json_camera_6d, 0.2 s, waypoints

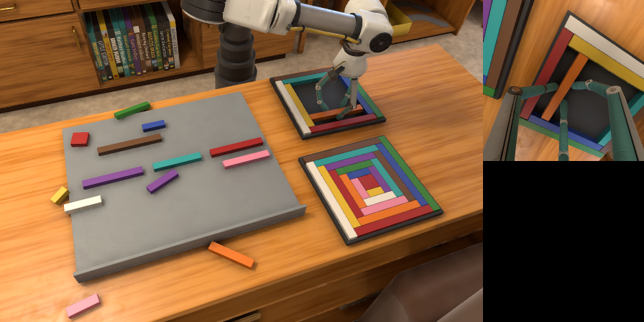R 264 -140 1096, -4 62 78, -30 -75 59, 34, tips 0 -19 200, 21 13 198, -22 13 199. Base. Camera 776, 4 -63 -78
{"arm": {"position": [0.264, -0.140, 1.096], "rotation": [-0.955, 0.210, -0.211, -0.296, -0.752, 0.589], "gripper": 0.034, "thumb": [0.000, -0.019, 0.200], "index": [0.021, 0.013, 0.198], "middle": [-0.022, 0.013, 0.199]}, "base": [0.000, 0.000, 0.000]}

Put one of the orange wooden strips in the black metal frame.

{"arm": {"position": [0.264, -0.140, 1.096], "rotation": [-0.955, 0.210, -0.211, -0.296, -0.752, 0.589], "gripper": 0.036, "thumb": [0.000, -0.023, 0.200], "index": [0.022, 0.013, 0.199], "middle": [-0.022, 0.013, 0.199]}, "base": [0.000, 0.000, 0.000]}
